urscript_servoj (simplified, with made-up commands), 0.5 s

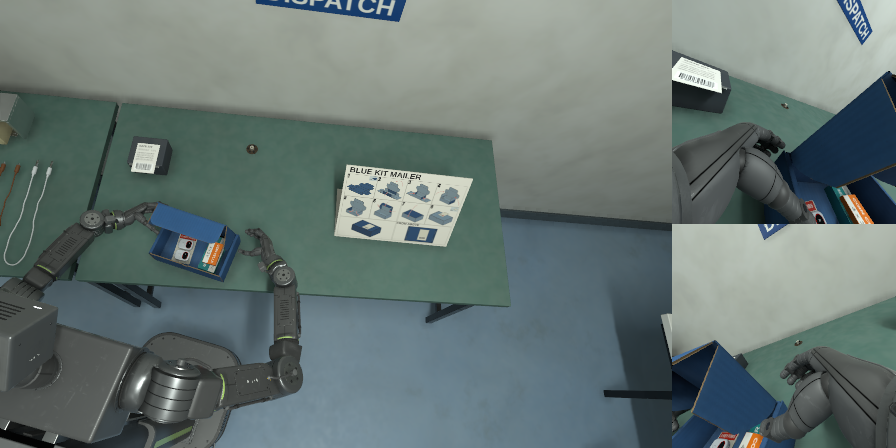R joints 14 41 -34 81 125 -30 -16, 517 -169 934, 1 91 -40, 100 0 1, 53, tips 12 6 105, 17 72 105, 3 72 105, -10 72 102, -23 74 92. L joints 11 22 -18 69 101 -42 -7, 523 123 882, -2 -94 -35, -99 -2 12, 80, tips 12 8 104, 18 -84 105, 3 -87 106, -10 -87 103, -24 -86 87. Torso joints 864. Base. Camera 139 -413 2227, 38 -1 -93, 26 -96 12
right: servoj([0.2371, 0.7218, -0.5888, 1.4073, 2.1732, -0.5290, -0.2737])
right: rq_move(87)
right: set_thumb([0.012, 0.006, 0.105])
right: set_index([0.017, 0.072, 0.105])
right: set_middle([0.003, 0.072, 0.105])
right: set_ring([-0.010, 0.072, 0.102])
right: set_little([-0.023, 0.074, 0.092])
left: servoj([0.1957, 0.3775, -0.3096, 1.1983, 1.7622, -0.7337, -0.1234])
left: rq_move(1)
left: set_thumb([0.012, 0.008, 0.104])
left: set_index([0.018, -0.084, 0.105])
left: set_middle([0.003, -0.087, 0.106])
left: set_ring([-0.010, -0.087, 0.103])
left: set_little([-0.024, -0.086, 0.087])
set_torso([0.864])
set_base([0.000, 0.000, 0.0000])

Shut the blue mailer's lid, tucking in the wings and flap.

right: servoj([0.2376, 0.7224, -0.5911, 1.4101, 2.1710, -0.5257, -0.2707])
right: rq_move(78)
right: set_thumb([0.012, 0.004, 0.105])
right: set_index([0.017, 0.075, 0.105])
right: set_middle([0.003, 0.075, 0.105])
right: set_ring([-0.010, 0.075, 0.102])
right: set_little([-0.023, 0.076, 0.092])
left: servoj([0.1296, 0.4047, -0.2010, 1.3217, 1.8279, -0.7778, -0.3527])
left: rq_move(67)
left: set_thumb([0.012, -0.004, 0.105])
left: set_index([0.018, -0.075, 0.105])
left: set_middle([0.003, -0.075, 0.106])
left: set_ring([-0.010, -0.075, 0.103])
left: set_little([-0.023, -0.076, 0.091])
set_base([0.000, 0.000, -0.0002])
